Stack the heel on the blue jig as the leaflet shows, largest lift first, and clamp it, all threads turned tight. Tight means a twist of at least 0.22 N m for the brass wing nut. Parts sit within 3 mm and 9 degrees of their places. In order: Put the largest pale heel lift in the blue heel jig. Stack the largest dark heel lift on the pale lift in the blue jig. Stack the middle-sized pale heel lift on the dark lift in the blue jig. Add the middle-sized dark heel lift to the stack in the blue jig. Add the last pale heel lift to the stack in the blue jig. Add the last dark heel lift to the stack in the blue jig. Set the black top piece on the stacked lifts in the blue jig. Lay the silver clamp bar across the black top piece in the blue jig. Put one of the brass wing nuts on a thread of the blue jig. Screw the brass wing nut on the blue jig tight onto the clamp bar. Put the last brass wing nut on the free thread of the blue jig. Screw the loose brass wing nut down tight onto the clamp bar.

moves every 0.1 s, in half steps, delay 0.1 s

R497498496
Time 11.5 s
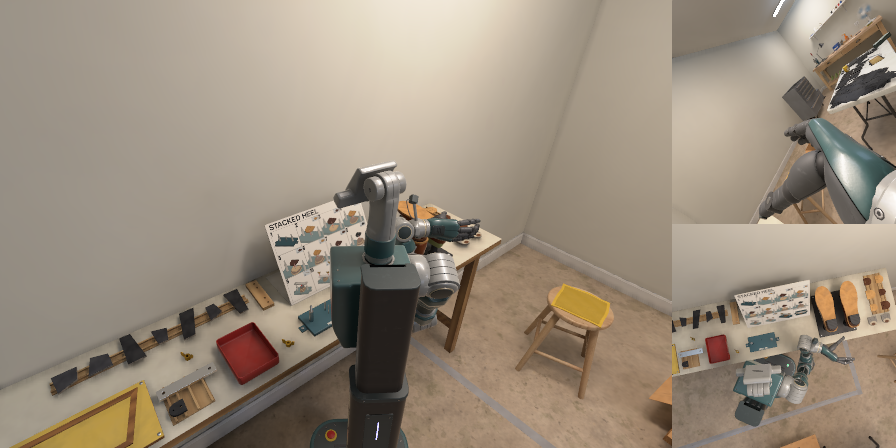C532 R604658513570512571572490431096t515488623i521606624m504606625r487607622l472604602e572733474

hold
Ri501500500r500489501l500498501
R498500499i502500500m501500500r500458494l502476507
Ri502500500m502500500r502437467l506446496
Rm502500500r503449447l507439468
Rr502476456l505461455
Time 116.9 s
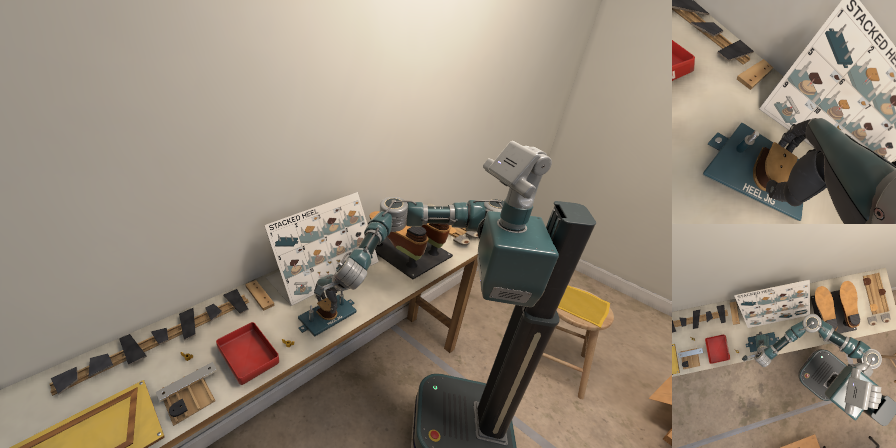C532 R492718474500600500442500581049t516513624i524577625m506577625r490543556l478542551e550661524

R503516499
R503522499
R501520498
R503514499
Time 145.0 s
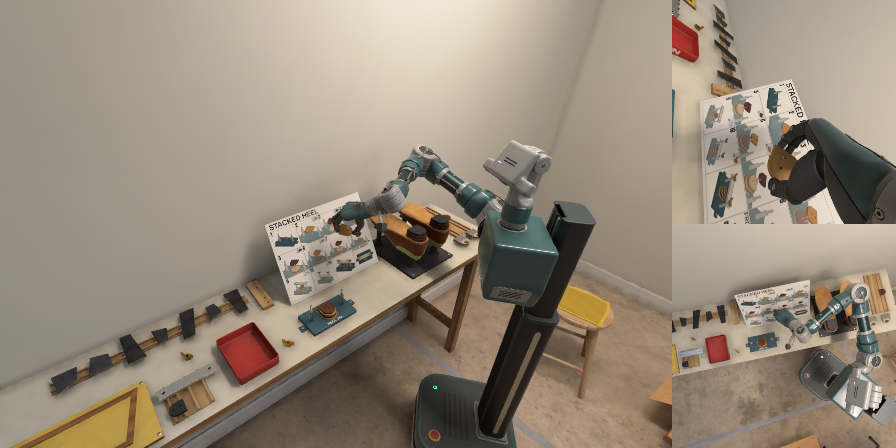C532 R506677513485593532404478518043t515517624i524574625m506574625r490542556l478542551e571633565

R460560390472554493500e412538378
R462560393471556495500e426546380
R463562396472554498500e440554385
R468570405475550501500e453560393
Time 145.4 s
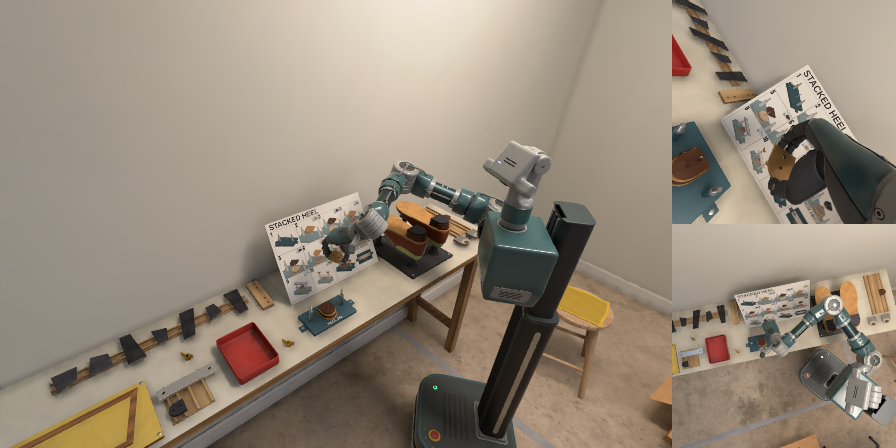C532 R498689491499599516418490556043t515517624i524574625m506574625r490542556l478542551e555641541

R474580416479544503500e467562407
R481586438483532503500
R487586458488522503500
R494570480
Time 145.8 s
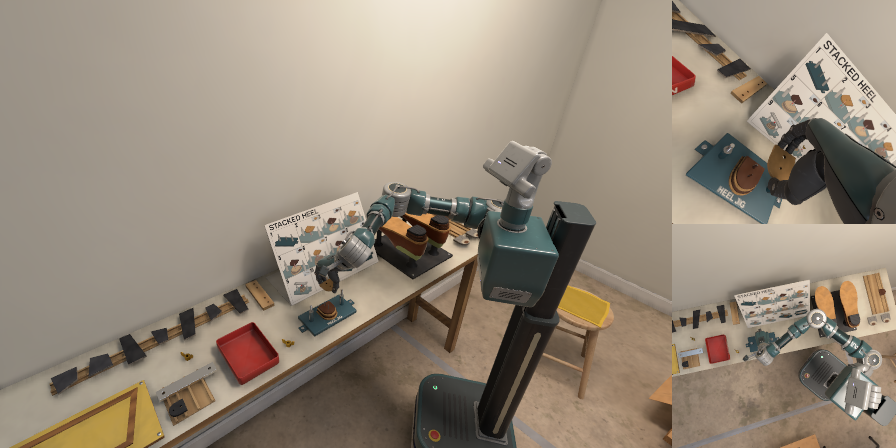C532 R493703476501600503435499576043t515517624i524574625m506574625r490542556l478542551e551650528

R500550491497504501500
R501524498
hold
hold
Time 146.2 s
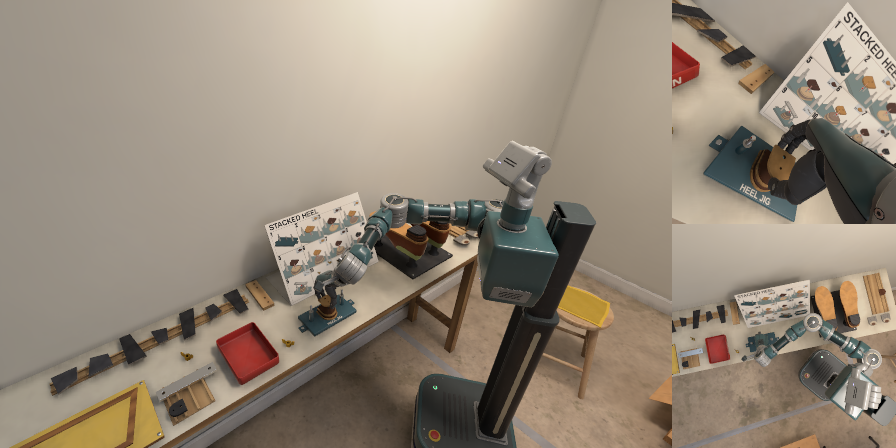C532 R492715473501600500439501579043t515517624i524574625m506574625r490542556l478542551e550658524

R503500499
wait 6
R503498499
R504498500
hold
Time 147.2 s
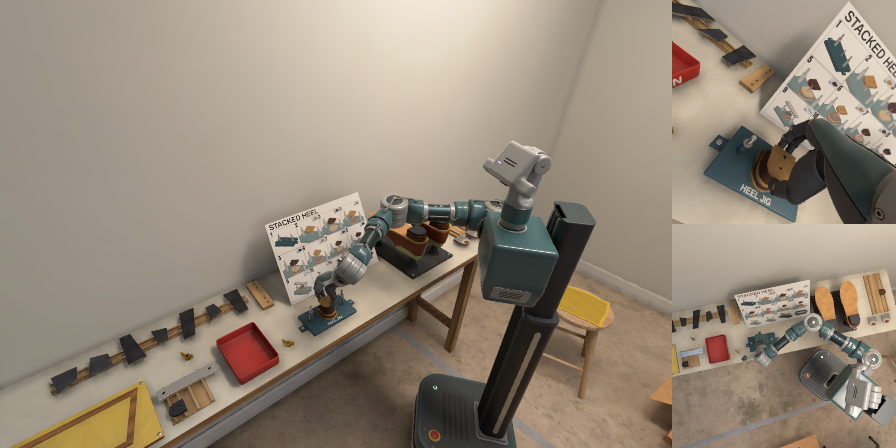C532 R492715473501600500439501579043t515517624i524574625m506574625r490542556l478542551e550658524

hold
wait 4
R502506501
R501514503499502502500
R501514503
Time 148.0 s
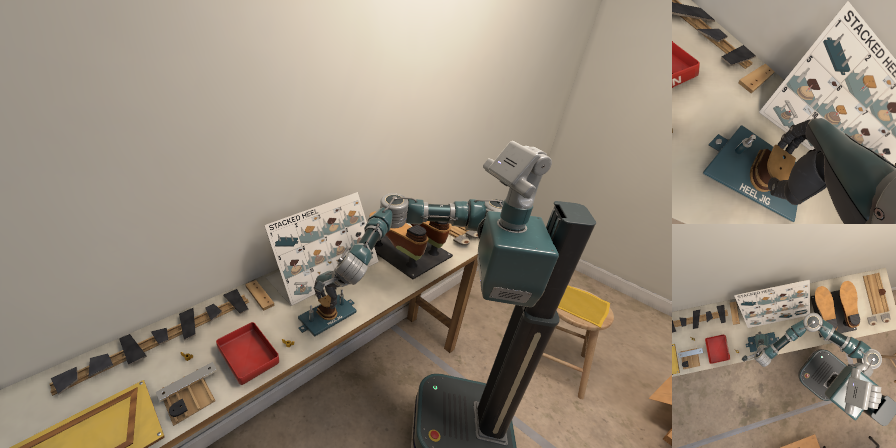C532 R492715474501600500439501579043t515517624i524574625m506574625r490542556l478542551e550658525

R502510501
R503506499
R503508499
hold
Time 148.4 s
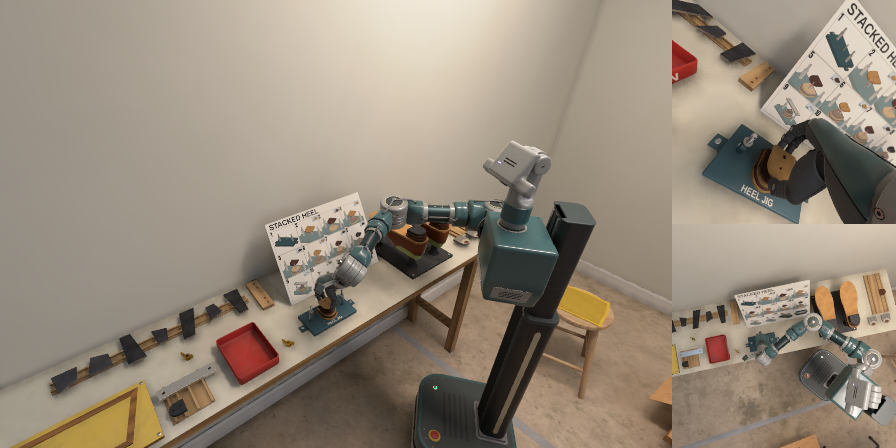C532 R492718474500600499440501580043t515517624i524574625m506574625r490542556l478542551e550660525

hold
hold
R503504499
R503508499
R503510499e501520498
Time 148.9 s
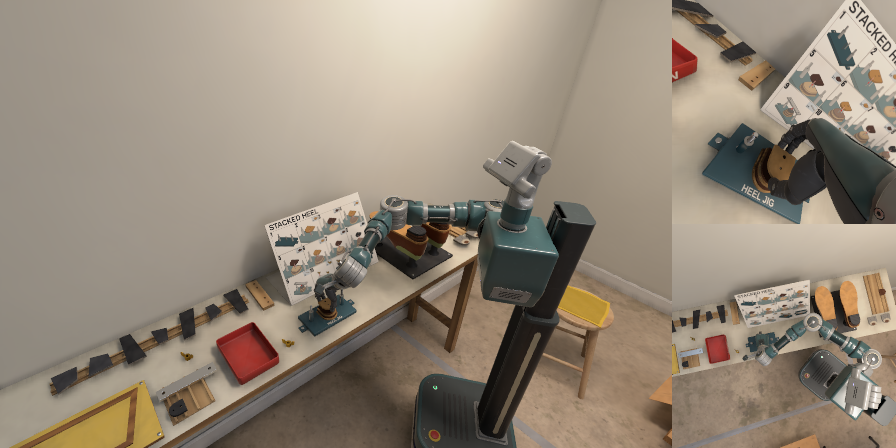C532 R492718474500600499440501580043t515517624i524574625m506574625r490542556l478542551e550660525

R501508498e500524496
hold
hold
hold
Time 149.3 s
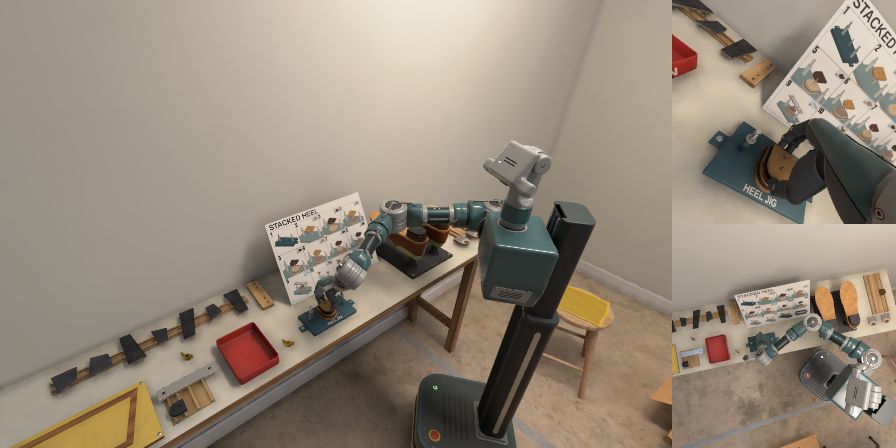C532 R492721474500600499440501580043t515517624i524575625m506575625r490542556l478542551e550664525

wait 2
Rt501506499i499497499m500497499
Rt500501500i500500501m500499500
Rt500499500i500501500m500501500
R503500499t500498500i500502500m500502500
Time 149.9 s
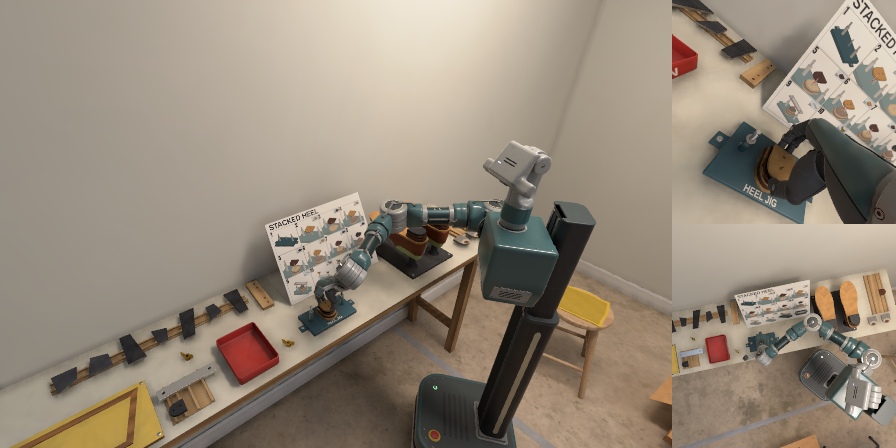C532 R492720474500600499440501580044t515516624i524575625m506575625r490542556l478542551e550663525

Rt500498500m500502500
Rt500497500i500503500m500503500
Rt500497500i500504500m500505500r500500503l500499503
Rt500498500i500504500r500499504
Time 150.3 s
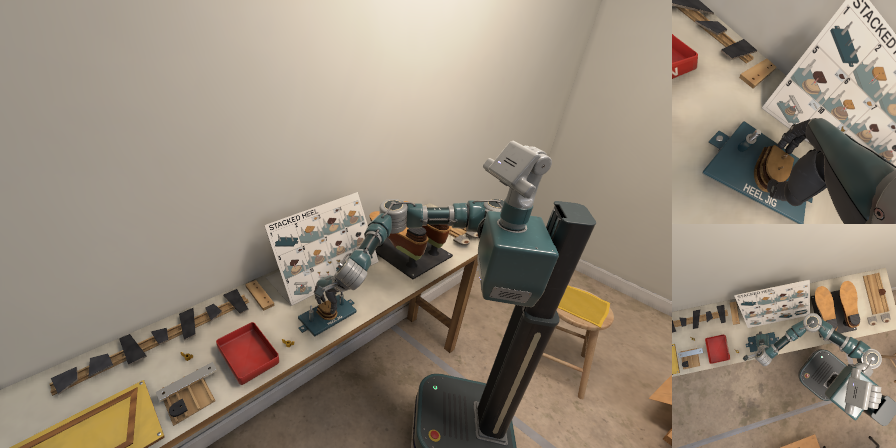C532 R492720474500600499440501580049t515514624i524577625m506577626r490542556l478542551e550663525

Rr500497505l501498506
Rr500499505l500499504
R503490499r500499504l500500503
R503476499r500501503l500500502
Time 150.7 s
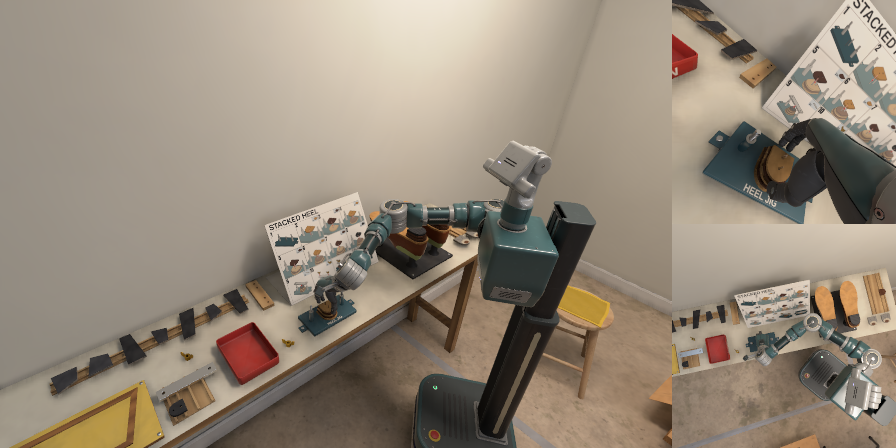C532 R492720474500600499440501580054t515512624i524581625m506582626r490540562l478540556e550663525

R504448506503496499500r500500502
R507418517506492496500r500500502
R515400538512482494500l501500501e505436536
R525402563520468492500e518408564
